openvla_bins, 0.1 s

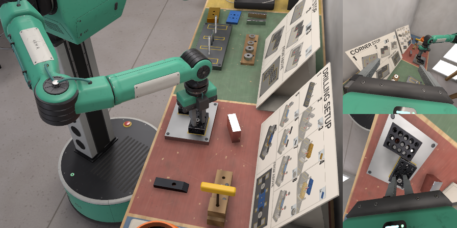R 82 19 1174, 8 73 68, 90 -35 27, 19. L 271 -545 1339, 15 88 -45, -99 13 -7, 110. Base. Camera 886, -7 -72 -69

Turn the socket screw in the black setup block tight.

128 128 128 125 97 99 43 128 128 128 128 128 128 255 128 128 128
